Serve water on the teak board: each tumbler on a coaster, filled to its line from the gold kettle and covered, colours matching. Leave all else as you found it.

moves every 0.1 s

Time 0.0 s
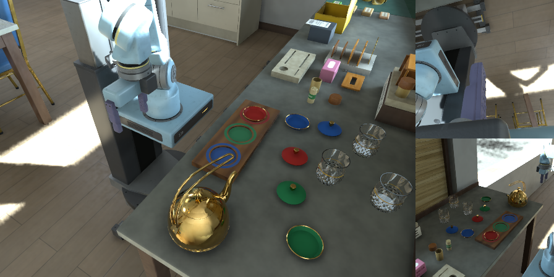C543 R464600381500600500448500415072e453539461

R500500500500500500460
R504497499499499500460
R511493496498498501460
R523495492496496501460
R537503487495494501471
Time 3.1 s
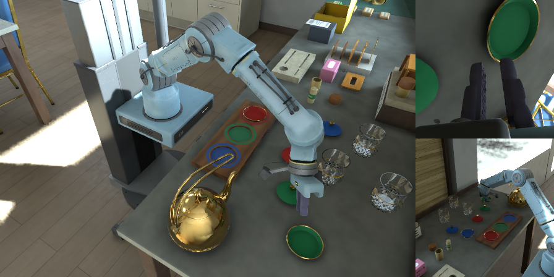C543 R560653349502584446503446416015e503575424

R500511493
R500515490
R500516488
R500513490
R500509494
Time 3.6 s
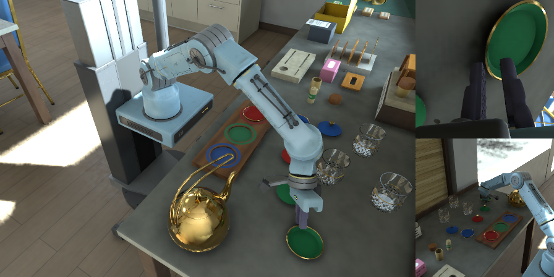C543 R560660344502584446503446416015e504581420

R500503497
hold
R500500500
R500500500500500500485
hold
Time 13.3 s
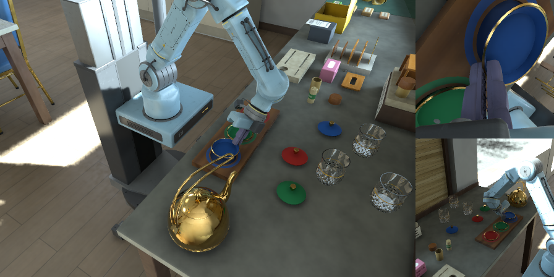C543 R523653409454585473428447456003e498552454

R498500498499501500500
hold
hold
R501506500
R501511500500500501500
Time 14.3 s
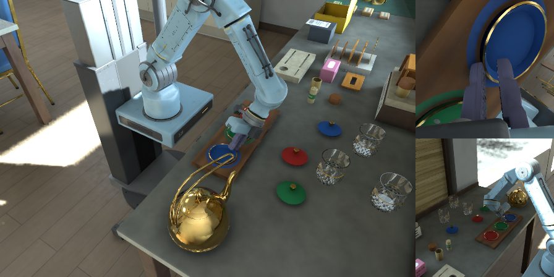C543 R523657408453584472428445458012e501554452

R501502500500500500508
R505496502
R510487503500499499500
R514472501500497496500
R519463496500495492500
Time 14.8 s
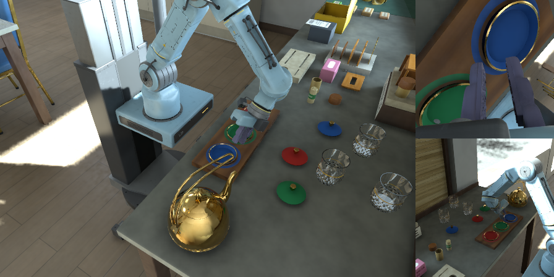C543 R528649409457586471427448455020e499551455

R531466490499494490500
R542475486499494490500
R549486484500494491500
R552493483500494490500e514513486
R553497483499494490500e516516484
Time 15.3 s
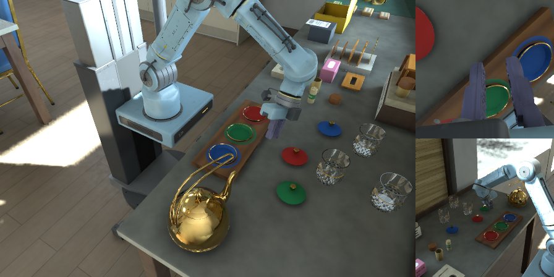C543 R552639401477592467424462447020e500552454

R552496483499494491500
R553496483499493491500
R553496483500494490500
R553496483500494490500
R553496483499494491500
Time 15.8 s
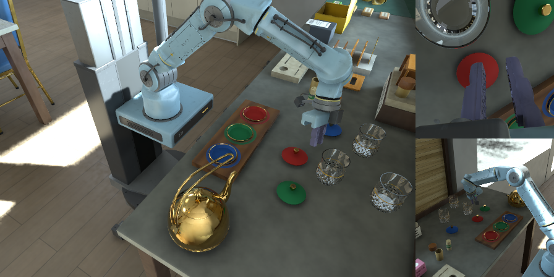C543 R582636392497594465425475438020e511564446

R553496483499494490500
R552497484499494490500
R551498484499494490500
R546501486500495491500
R532505489500496493500
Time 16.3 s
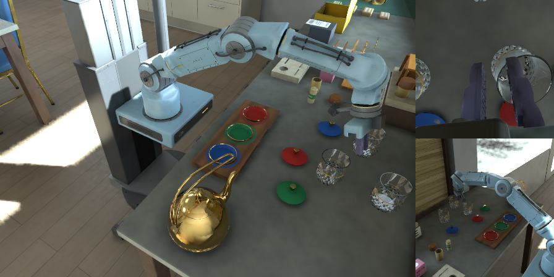C543 R608635385517592465429487431020e526583440

R520509494499497495500
R509506497
hold
R500500500
hold
hold
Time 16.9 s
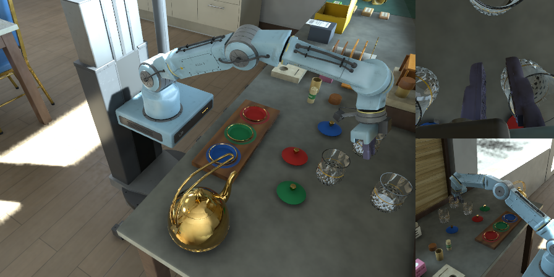C543 R611637384520591465430488430020e528588439

R503500498498499498500
R507501494496499496500
R512501490493498493500
R516501487491497491500
R518501485489496489500
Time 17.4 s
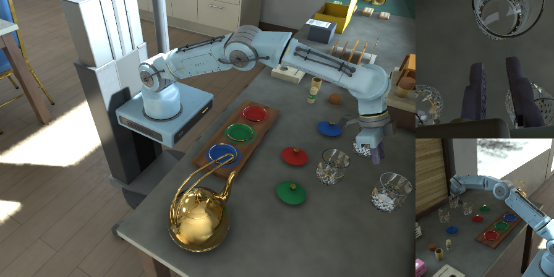C543 R617637379532584456431488428020e528588438

R520503484488496489500
R520506483489497489500e503510494
R519512483491497491500
R514516485494498494500
R510518490
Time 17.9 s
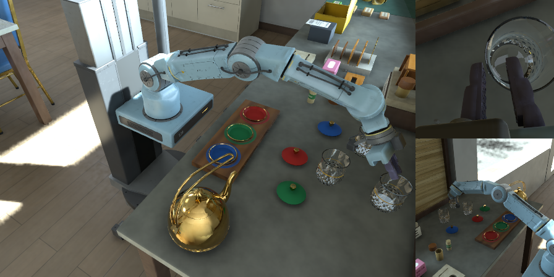C543 R627643371547570446433488426020e531594436

R507514491499500499500
R505511492
R503505496
hold
hold
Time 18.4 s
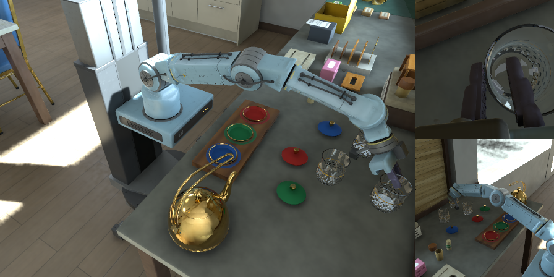C543 R629647368547569446433488427020e533602434

R499500501500500500480
hold
hold
hold
hold
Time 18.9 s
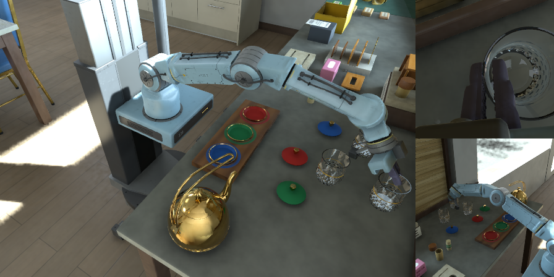C543 R628647368547570446433487427008e533601434

R501500500
R501499500
R500491500
R499481501500501500500
R495466504500503500500
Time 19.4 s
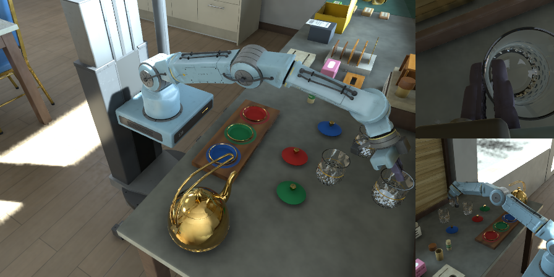C543 R628641369546570445432488427007e533600435

R493455508500505500500
R490449511499506500500
R488452514499507500500
R483465520500507500500
R478480526500506501500
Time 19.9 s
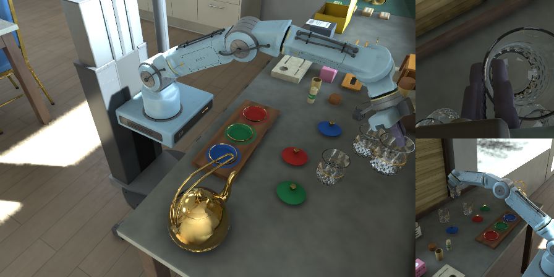C543 R621619377540569440424488436007e529584443

R474490529500506501500
R472498533500506500500e478460525
R470505536500506500500
R467508539500506501500
R465508541500507501500
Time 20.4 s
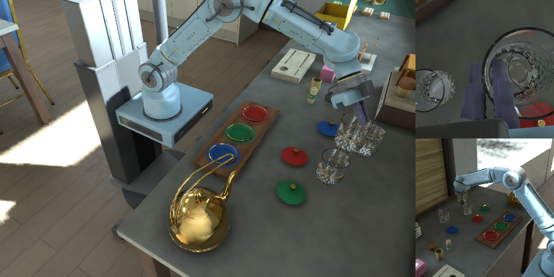C543 R604619396532569436417488445007e517562458

R465508541500507500500
R465508542500507501500
R465508542500507501500
R465508542500506500500
R465508542500506501500
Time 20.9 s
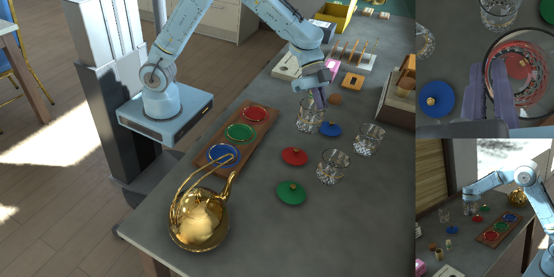C543 R584624419525569432411488456007e505549475

R465508542500507501500
R466508542500507501500
R465508543500507501500
R466508542500507500500
R467509541500507500500
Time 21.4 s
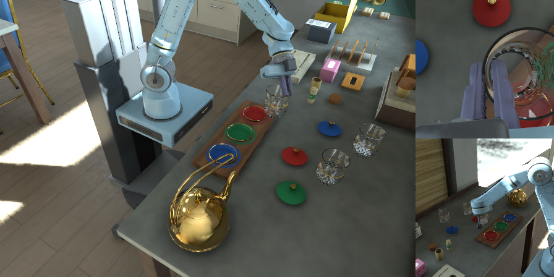C543 R564628441515569429406488468007e494543486

R468514539500507501500
R473518534500506501500
R483519523500505501500
R491517512501503501500
R498511504e507503497
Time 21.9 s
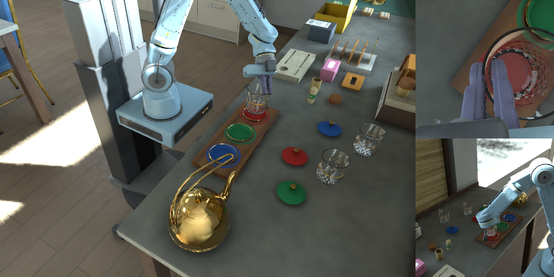C543 R553637454509570429404488476007e492542491

R500503501500501500500
hold
hold
R500506500
R500511500
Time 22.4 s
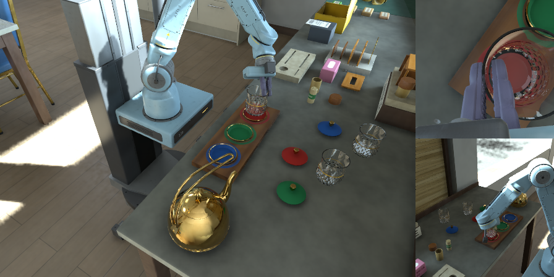C543 R553639454508569429403488477007e494543490

R501512500
R500509501500500500510
R500505501500500500509
hold
hold
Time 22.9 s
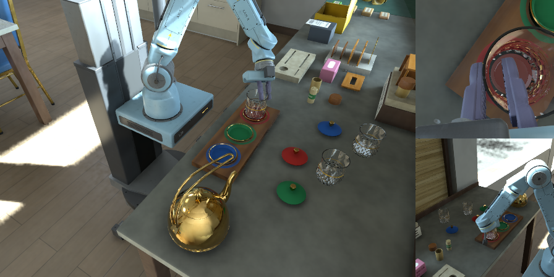C543 R554642454508569429403488477016e497544491

R500499500
R503492500
R506483500500499501504
R511476498502497502500
R519474494505494503500
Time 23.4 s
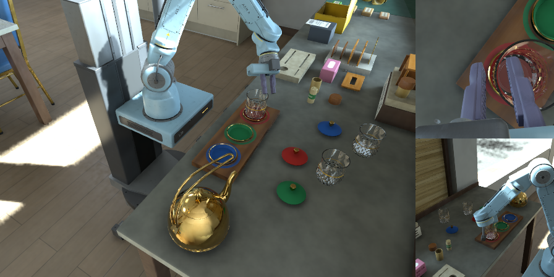C543 R557634453509571430405486474020e493542490

R533484488508490504500
R545497482509486505500
R550504479509485506500
R551505479510485507500
R551505479510485506500
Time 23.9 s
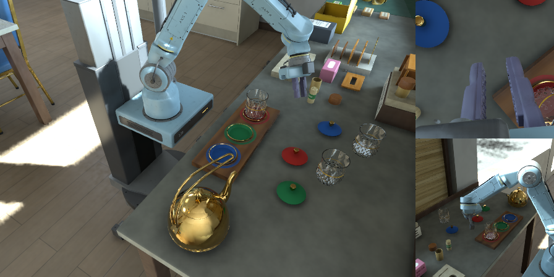C543 R582633444516584447416483448020e503547481

R551506479510485506500
R551506479510485506500
R550506479510486506500
R547505481510487506500
R542505483509488505500
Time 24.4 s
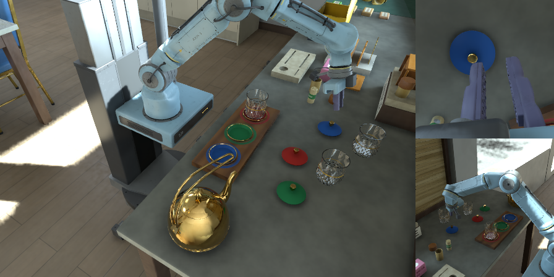C543 R609635433516593468435486425020e522564465

R532504487507490503500
R522503491505493502500
R512501495502496501500
hold
R500500500500500500500
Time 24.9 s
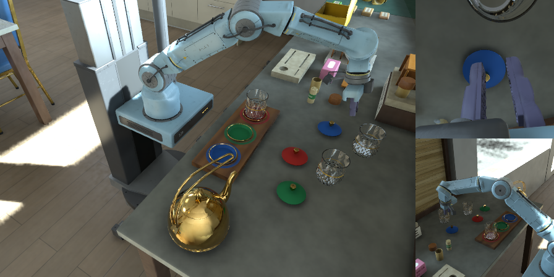C543 R617636430516596475443488419020e530575459

hold
R501501500
R507500496499499499500
R516501491497498497500
R526504485496498494500
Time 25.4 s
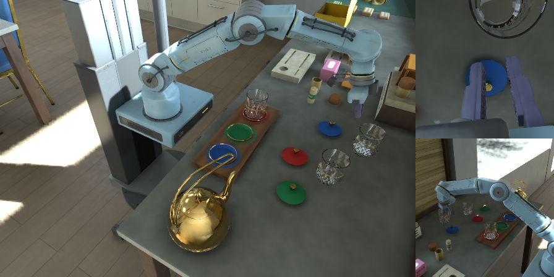C543 R622637427519594473444488418020e533578459

R533507481495497493500
R528516482496497495500
R515522489498499497500
R506520493
R504516495
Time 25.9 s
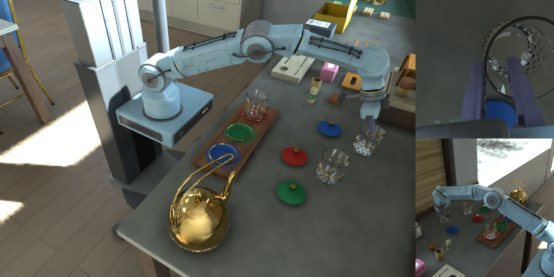C543 R632646420526592469445488417020e540591457

R502509497
R501503499
hold
R500500500500500500480
hold
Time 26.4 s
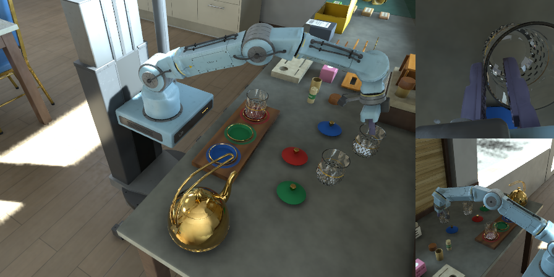C543 R633647420526592469445488417013e541593456

hold
hold
hold
hold
hold
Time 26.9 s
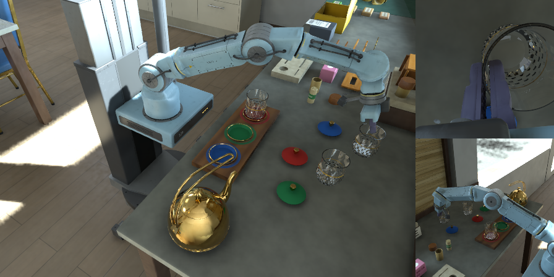C543 R633647420526592469445488417005e541593456

R500494501
R498485501500501500500
R486476501499506500500e488478501
R472474502499511500500
R461481503500513500500
